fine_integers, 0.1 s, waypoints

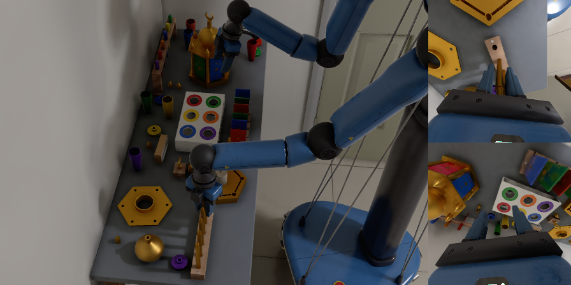R 467 -378 213, 22 -9 -97, -21 97 -14, 54. L 605 146 105, 0 0 -100, -71 70 0, 27. Base. Camera 724 1082 1404, -11 -67 -73, -99 16 0
46718,-37843,21297,-3402,29020,-1778,5421,60461,14612,10452,12143,-28960,-10,2697,0,0,0

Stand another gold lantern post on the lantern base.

46700,-37867,21293,-3401,29018,-1773,5421,60415,14608,10320,12148,-28984,7,2697,32,55,6
